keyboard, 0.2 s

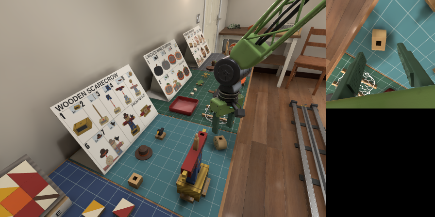R 206 451 512, 0 100 0, -89 0 -45, 60. Camera 555, -3 56 83, 100 5 0

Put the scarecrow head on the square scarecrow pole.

> d2 f27 w3 e12
